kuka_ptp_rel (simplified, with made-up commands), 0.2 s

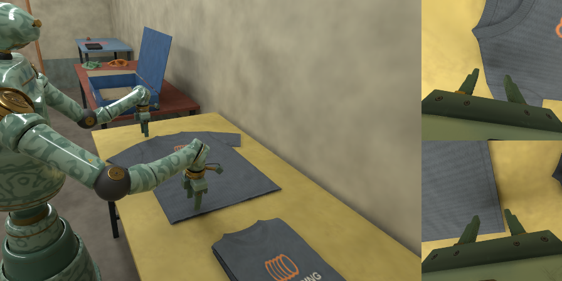R joints 58 39 -54 71 98 -106 56, 546 -315 63, 0 8 -100, 0 -100 -8, 55. L joints 43 3 13 73 56 -143 44, 541 313 60, 0 -9 -100, 0 -100 9, 55. Torso joints 353. Base. Camera 207 -1067 726, 42 79 -45, 89 -45 4

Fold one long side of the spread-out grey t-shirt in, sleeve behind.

R: PTP_REL {A1 0.46, A2 1.60, A3 -0.35, A4 3.18, A5 0.53, A6 -0.15, A7 1.82}
L: PTP_REL {A1 0.89, A2 -2.64, A3 3.65, A4 2.14, A5 -2.17, A6 -3.13, A7 -0.67}
SET_torso({t1 -14.5})
